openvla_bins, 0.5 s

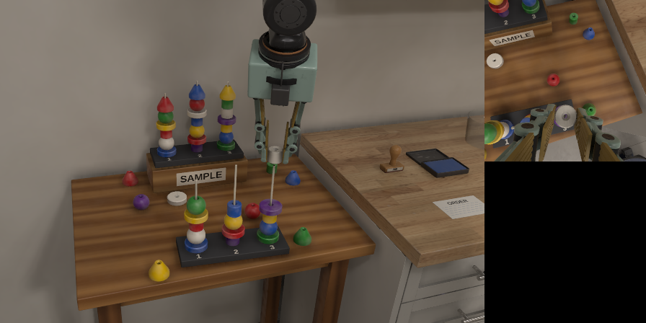R 70 -25 1028, -1 69 72, 99 9 -7, 31. Base. Camera 720, 5 -88 -47

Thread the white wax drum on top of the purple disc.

128 138 134 128 128 128 37 128 128 128
